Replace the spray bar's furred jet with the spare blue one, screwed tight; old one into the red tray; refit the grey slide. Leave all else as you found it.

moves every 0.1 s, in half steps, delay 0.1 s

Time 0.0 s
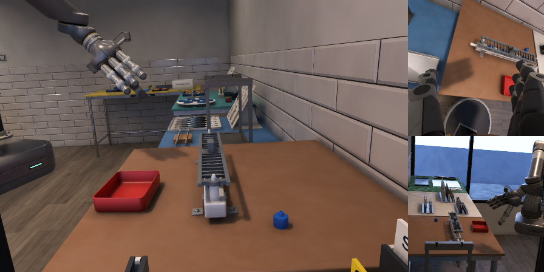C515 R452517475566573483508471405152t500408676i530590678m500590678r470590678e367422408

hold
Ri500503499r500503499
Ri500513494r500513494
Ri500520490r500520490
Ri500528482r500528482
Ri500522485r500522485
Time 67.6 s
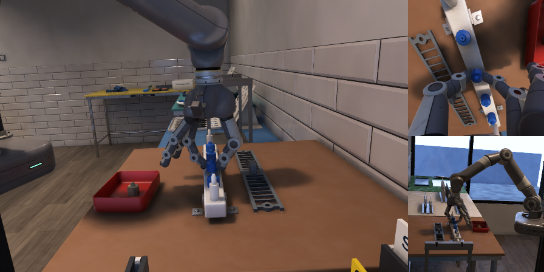C515 R506555406500600500415500553020t500480677i530607670m500522677r470607670e420442382

R496500502500606500500
R499500503501606502500
R499500503501606502500
R499500503500604500500
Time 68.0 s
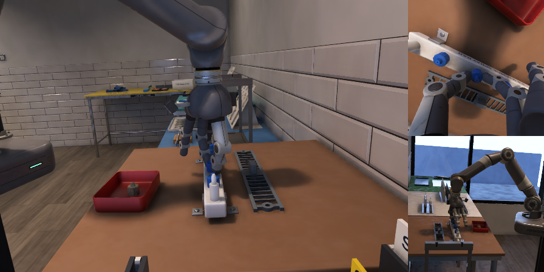C515 R506555406500600500479500598020t500480677i530607670m500522677r470607670e420440388

R500498504500604500500
R500500504500606500500
R502500504500606500500
R502498504499604498500
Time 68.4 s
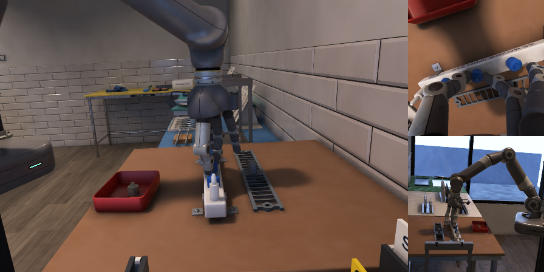C515 R505555406499600500556501583020t500480677i530607670m500522677r470607670e420439393

R502500504499604498500
R503500503501606497500t500500499
R503498501502606499500t500499498
R503500501500604500500t500500497e500500515
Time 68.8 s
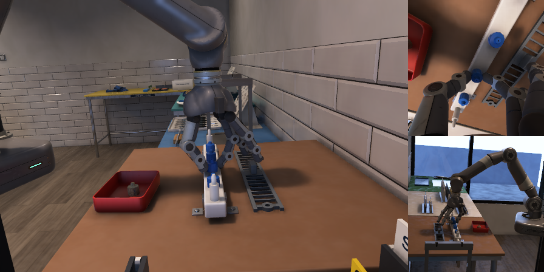C515 R505555406500600500599500517020t500477677i530607670m500521676r470607670e419438398

R500500500500604500500t500504496
R498498501500606500500t500508495
R496498502499604498500t500512496
R496498502499604498500
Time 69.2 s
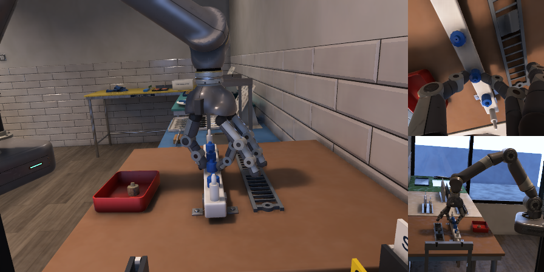C515 R506555406499600500581500441020t500475675i530607670m500519676r470607670e419438403

R498496501500604500500
R498496501500604500500t500506502
R498498501500604500500t500508502
R499498503500604500500t500511502
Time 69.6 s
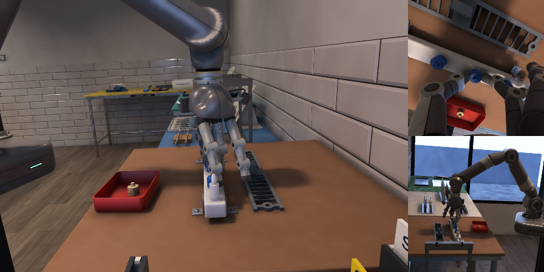C515 R505555406500600500514500401020t500476677i530607670m500520676r470607670e419438408

R501500502500604500500t500514499
R500500500498604501500t500516496
R499500498498604501500t500516493
R499502498498604501500
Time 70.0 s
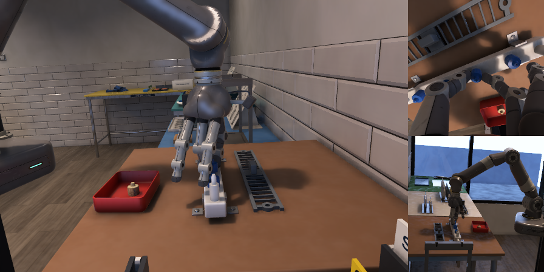C515 R506555407500600501447501415020t500478679i530607670m500521677r470607670e419439412

R497500499498604501500
R497500499498604501500
R497500499498604501500
R497500499498596501500
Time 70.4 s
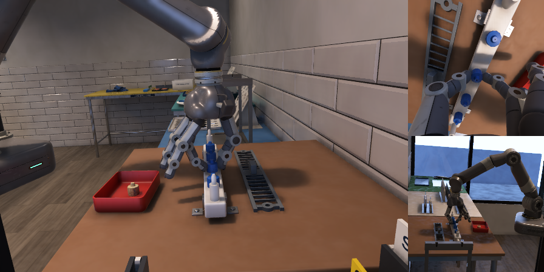C515 R506555406500600500401500490019t500479678i530607670m500522677r470607670e419440420

R497500499500560500500
R497500499500520500500
hold
hold
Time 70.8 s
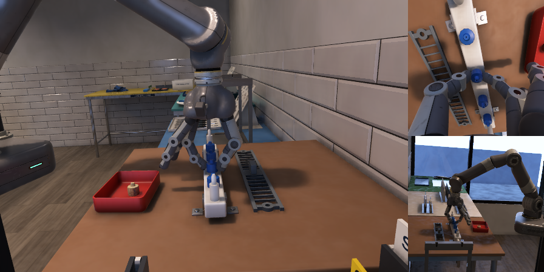C515 R506555406500600500404500527019t500479678i530607670m500522677r470607670e419441422

Rt500484499m500509500
Rt500487497m500510499
R498498501t500489496
Rt500489498m500506500
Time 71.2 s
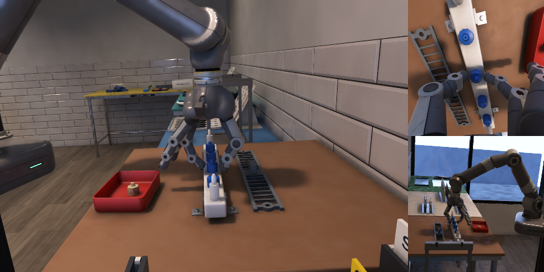C515 R506555406500600500404500526038t500469675i530607670m500530676r470607670e419441422

Rt500497501m500500502
Rt500501502m500498502
Rt500504501
Rt500504500
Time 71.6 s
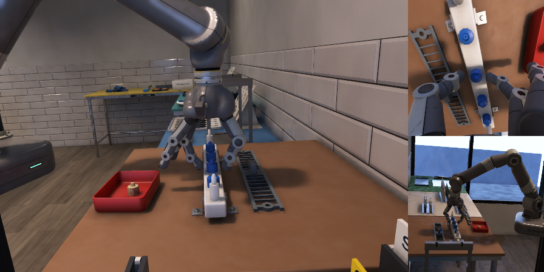C515 R506555406500600500403500526040t500467676i530607670m500530678r470607670e419441422

Rm500499500
hold
hold
R500500500500456500500
R499500498500410500500
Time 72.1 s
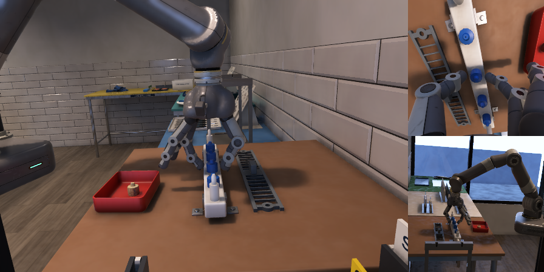C515 R506555407500600500401500512038t500468676i530607670m500529678r470607670e419440421

R499500498500396500500
R498500501500396500500
R498500501500396500500
R500500500501396502500
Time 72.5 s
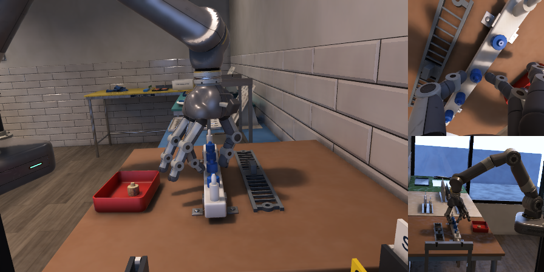C515 R505555406500600499422500437038t500468676i530607670m500529678r470607670e419439415

R500500500501396502500
R500500500500394500500
R500498500502394499500
R499500498503396501500
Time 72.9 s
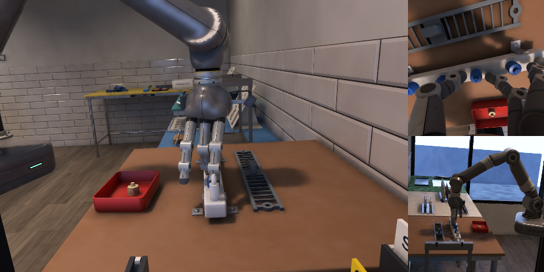C515 R505555407500600500492500400038t500468676i530607670m500529678r470607670e419438409

R499500498500396500500
R500500500500396500500
R500498500500396500500
R500500500500396500500
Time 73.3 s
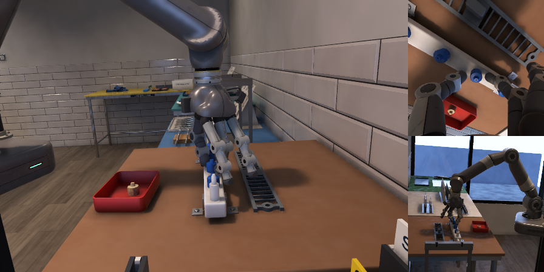C515 R505555406500600500567500425038t500469676i530607670m500529678r470607670e419438404

R500500500501396502500
R500500500501396502500
R499500498500394500500
R499500498500396500500
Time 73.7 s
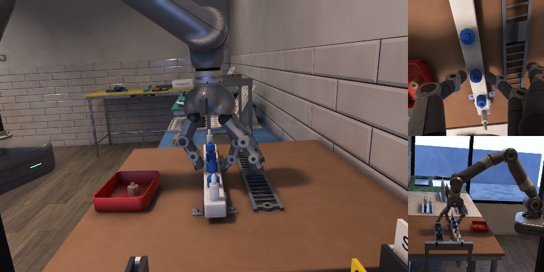C515 R506555406500600500599500487038t500469676i530607670m500529678r470607670e419439400

R500500500500396500500
R500500500500396500500
R500500500500396500500e502506469
R500500500501396502500
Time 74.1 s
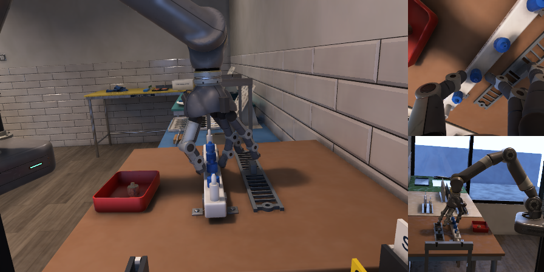C515 R505555407500600500571500570038t500469676i530607670m500529678r470607670e419439393

R501500497501396502500
R500500500500394500500
R500500500500394500500
R500500500500396500500
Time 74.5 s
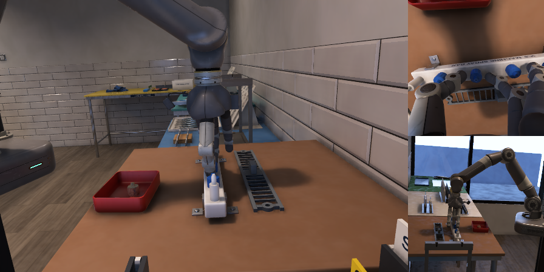C515 R505555406500600500498500600038t500469676i530607670m500529678r470607670e420441387

R500500500500396500500
R498500501500396500500
R500500500500396500500
R500500500500396500500
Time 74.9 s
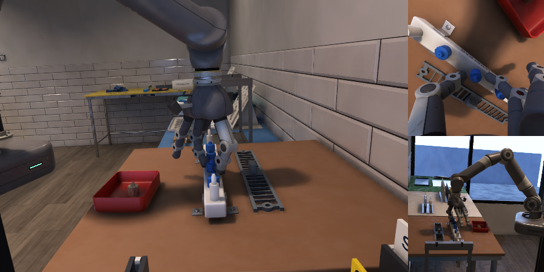C515 R505555406500600500434500575038t500469676i530607670m500529678r470607670e420442383

R500500500500396500500
R500500500501402502500
R500500500501440502500e505510476
R500500500500480500500
